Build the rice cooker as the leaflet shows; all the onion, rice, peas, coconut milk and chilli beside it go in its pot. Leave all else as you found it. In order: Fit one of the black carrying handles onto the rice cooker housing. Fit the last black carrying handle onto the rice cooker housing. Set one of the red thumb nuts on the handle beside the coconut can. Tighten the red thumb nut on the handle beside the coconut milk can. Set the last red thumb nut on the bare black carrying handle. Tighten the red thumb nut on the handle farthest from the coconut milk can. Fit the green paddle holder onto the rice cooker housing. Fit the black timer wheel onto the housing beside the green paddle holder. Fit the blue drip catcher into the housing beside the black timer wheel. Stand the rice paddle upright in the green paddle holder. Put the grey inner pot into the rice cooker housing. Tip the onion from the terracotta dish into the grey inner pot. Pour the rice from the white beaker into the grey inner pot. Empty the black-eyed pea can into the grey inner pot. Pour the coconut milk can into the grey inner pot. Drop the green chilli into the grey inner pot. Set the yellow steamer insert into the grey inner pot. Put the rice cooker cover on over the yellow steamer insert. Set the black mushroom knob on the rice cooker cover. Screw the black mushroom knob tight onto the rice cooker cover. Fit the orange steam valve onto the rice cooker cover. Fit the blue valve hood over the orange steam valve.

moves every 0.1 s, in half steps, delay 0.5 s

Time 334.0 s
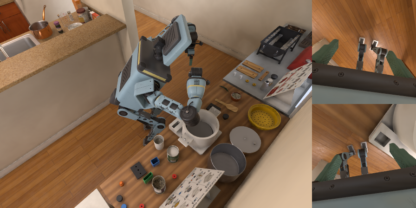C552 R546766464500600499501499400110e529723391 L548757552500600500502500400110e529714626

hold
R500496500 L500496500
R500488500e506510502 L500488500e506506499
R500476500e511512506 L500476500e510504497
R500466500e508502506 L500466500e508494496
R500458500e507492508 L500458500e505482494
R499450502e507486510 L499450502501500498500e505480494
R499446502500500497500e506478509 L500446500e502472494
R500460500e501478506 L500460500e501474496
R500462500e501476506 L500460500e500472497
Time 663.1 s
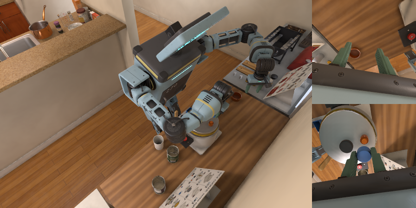C552 R564732396501600501568500426030e505688349 L631734439500600500400500504056e632679517

hold
R500508500
R501520498
R501540498
R501556498501498498500
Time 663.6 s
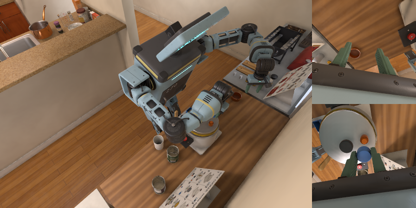C552 R564732396501600501568500426030e504688349 L631734439500600500400500504056e632679517

R500556500
R500548500
R503536500500498500500
R500528500500494500500
R500518500500488500500
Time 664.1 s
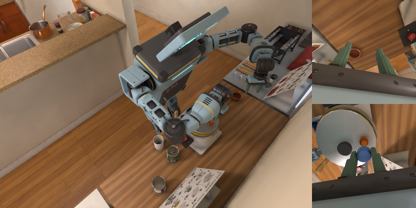C552 R564738396501600501568500427030e504690349 L631734439500600500400500504056e632679517

R500512500500480500500
R500510500500476500500
R500510500500476500500
R500512500500476500500
R501512498500478500500
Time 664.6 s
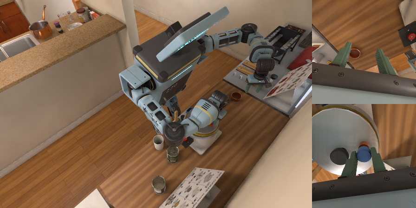C552 R564749396501600501572500430030e503698348 L631734439500600500400500504056e632679517

R500510500500480500500
R500508500500484500500e501496498
R500508500500490500500
hold
hold
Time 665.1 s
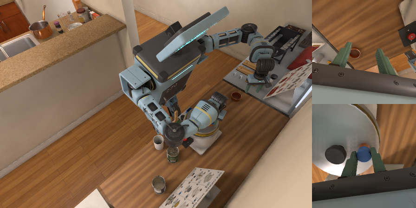C552 R564752396501600502585500448030e503699349 L631734439500600500400500504056e632679517

hold
hold
hold
hold
hold
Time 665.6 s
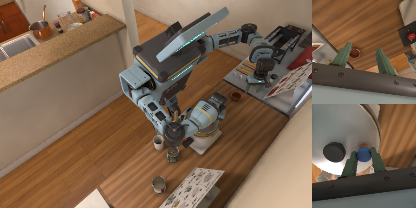C552 R565752396501600501589500455030e503698348 L631734439500600500400500504056e632679517

hold
R500500500
R500494500500500500500
hold
R500496500
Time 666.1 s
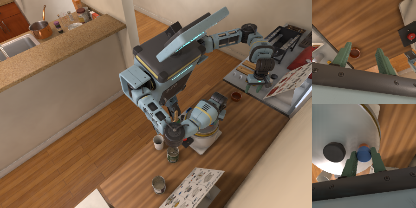C552 R565752396501600501589500455030e503698348 L631734439500600500400500504056e632679517

hold
hold
hold
hold
hold
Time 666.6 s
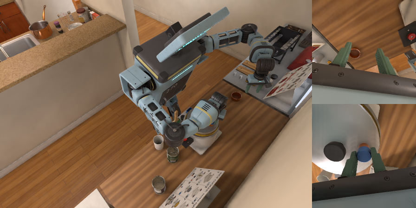C552 R565751396501600501589500455030e503698348 L631734439500600500400500504056e632679517

hold
hold
hold
R500496500
R501494498
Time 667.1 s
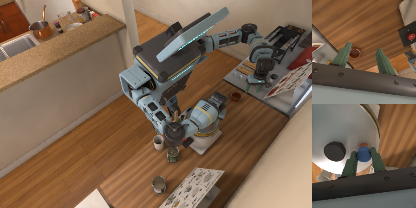C552 R565751396501600501589499455030e503698348 L631734439500600500400500504056e632679517

R501492498
hold
R500502500
R500512500
R500520500
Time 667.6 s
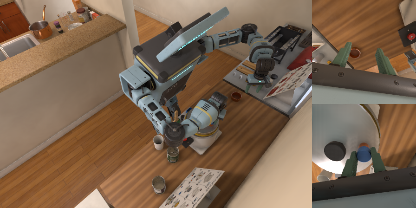C552 R565750396501600502589500455030e503697348 L631734439500600500400500504056e632679517

R500526500
R501534498
R501536498
R501522498
R501520498
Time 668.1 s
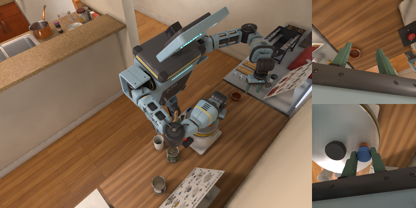C552 R565750396501600501589499455030e503697348 L631734439500600500400500504056e632679517

R501514498
R501506498
R501498498
R501490498
hold
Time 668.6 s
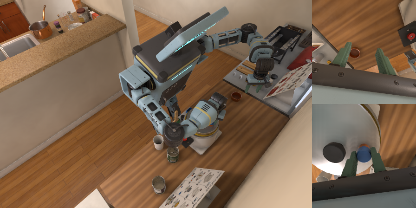C552 R564752396501600501589499455030e503699348 L631734439500600500400500504056e632679517

hold
hold
hold
hold
hold
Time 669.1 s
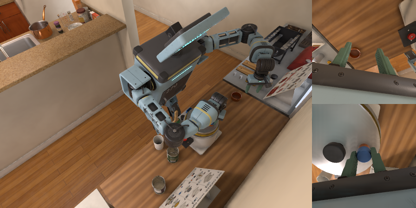C552 R564752396501600502589500455030e503698348 L631734439500600500400500504056e632679517

hold
hold
hold
hold
R501500498
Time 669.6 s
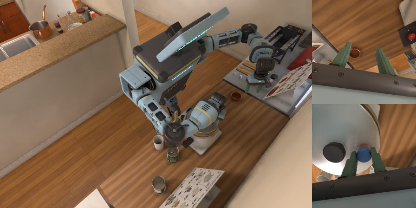C552 R564751396501600502589500455030e503698348 L631734439500600500400500504056e632679517

R501504498500500500513
R501504498
hold
hold
hold
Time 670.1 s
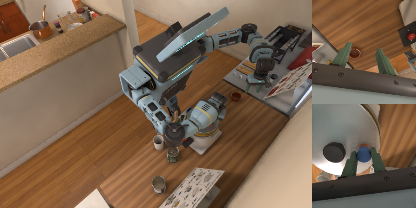C552 R564752396501600501589500455030e503698348 L631734439500600500400500504056e632679517

R500490500
R500476500
R502454501
R499442502
R500450500
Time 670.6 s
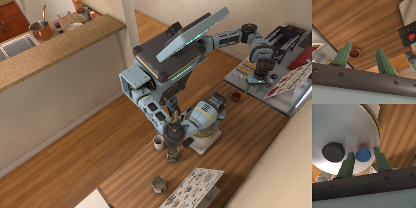C552 R565752396501600501589500455043e503699348 L631734439500600500400500504056e632679517

R500466500
R500484500
hold
hold
R500500500
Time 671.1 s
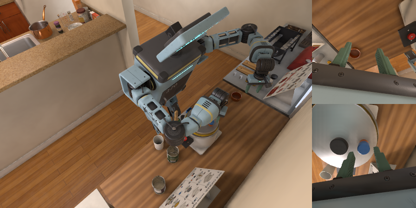C552 R565742396502600502589499455043e504694348 L631734439500600500400500504056e632679517

B499501500
B492504500
B479509500
B465515499
B454521499
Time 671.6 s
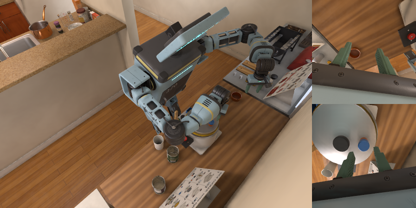C552 R565739396501600502589500455043e504692348 L631734439500600500400500504056e632679517

B449523499
B450522499
B457519499
B468514499
B483508500
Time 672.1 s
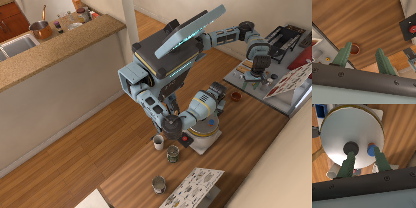C552 R561739406501600502589500455043e501692356 L628734449500600500400500504056e629679525

hold
hold
hold
hold
hold
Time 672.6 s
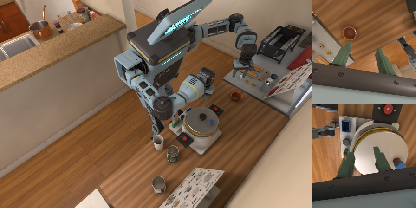C552 R552738432501600501589499455043e492692383 L619734475500600499400500505056e621679551

hold
hold
hold
hold
hold
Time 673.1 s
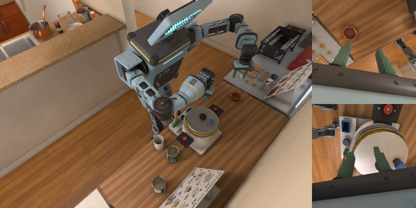C552 R553739431501600501589499455043e492692383 L620734473500600500400500505056e621679551

hold
R498506503498494499524
R494514508496486499500
R488526516493476500500
R481536526490464500500
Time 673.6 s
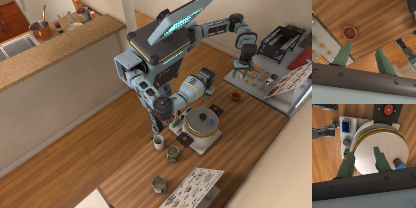C552 R553739431501600502589500455043e492692383 L620734473500600500400500505056e621679551

R475550533487450498500
R470562540482436497500
R466570545480430497500
R465572549480426497500
R467570547480428497500e527514523
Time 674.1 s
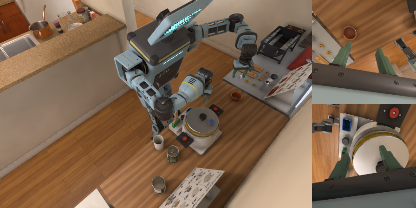C552 R550744434502600497596497471067e493694384 L620734473500600500400500505056e621679551

R469564544481434498500
R475554536484446498500
R480542530488456499500
R486530522493470500500
R493516512496482499500
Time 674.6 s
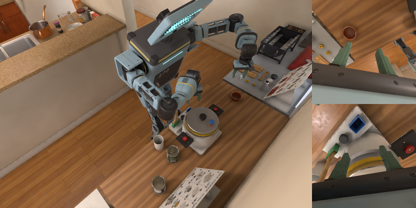C552 R543760445511598484595494529067e497699387 L620734473500600500400500505056e621679551

R496508505
R499502502500498500500
hold
hold
hold
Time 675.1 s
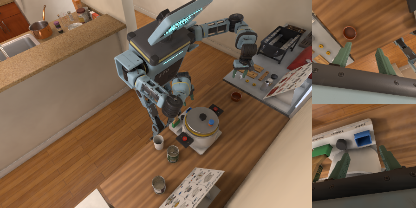C552 R537773454521595479574498567067e504702394 L620734473500600500400500505056e621679551

hold
hold
hold
hold
hold
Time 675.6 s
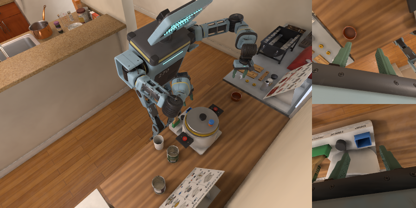C552 R537773454521595479574498568067e504702394 L620734473500600500400500505056e621679551

hold
R501508498
R504518495
R506534489500502500500
R510548487
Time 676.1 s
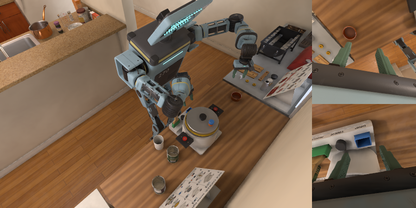C552 R537773454521595479574498568067e504702394 L620734473500600500400500505056e621679551

R509558484500502500500
R512560484500502500500
R511554486500502500500
R508542489
R506528492
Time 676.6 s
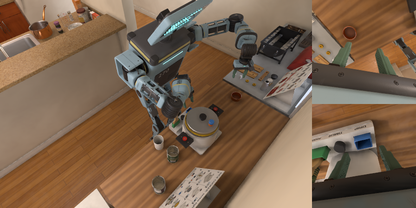C552 R538780452521595479574499567067e503706394 L620734473500600500400500505056e621679551

R504518495
R501510498
hold
hold
R500500500500500500460
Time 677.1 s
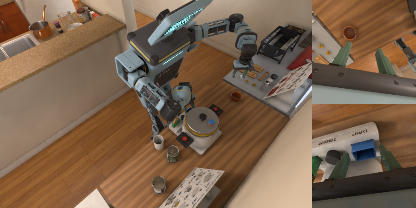C552 R540792449521595478575499566067e501712394 L620734473500600500400500505056e621679551

R500500500500500500460
R500500500500500500460
R500500500500500500460
R500500500500500500490
R500500500500500500490
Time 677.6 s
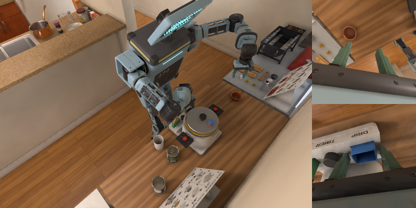C552 R540794449521595478575499566065e501713394 L620734473500600500400500505056e621679551

R500500500500500500490
hold
hold
hold
hold
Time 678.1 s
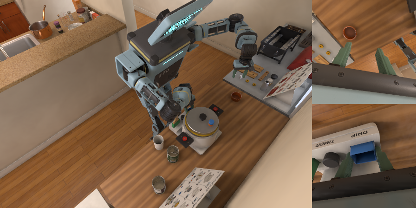C552 R541794449521595478575499566049e501713394 L620734473500600500400500505056e621679551

hold
R500496500
R500494500
hold
hold
